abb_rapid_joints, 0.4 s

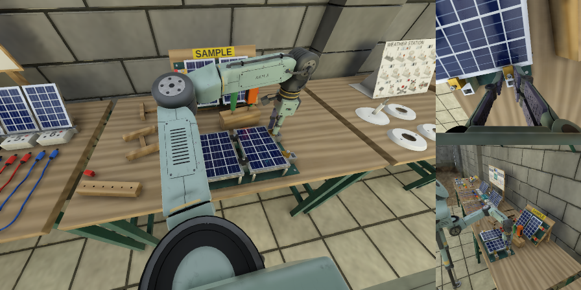R joints -9 108 84 94 -108 -94 17, 627 -335 936, 0 0 -100, 97 -23 0, 21. Torso joints 613. Base. Head -11 49. Camera 233 -15 1340, 65 -13 -75, -20 -98 0
MoveAbsJ [-9.3,107.9,84.3,93.9,-108.1,-94.1,16.9], vmax, fine, tool0;
g_MoveTo 20.6;
Set_torso [612.6];
Set_base [0.0,0.0,0.0];
Set_head [-11.4,48.6];

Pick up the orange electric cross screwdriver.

MoveAbsJ [-8.9,112.5,83.2,90.6,-112.5,-95.9,2.3], vmax, fine, tool0;
g_MoveTo 60.6;
Set_torso [614.6];
Set_base [0.2,0.1,0.0];
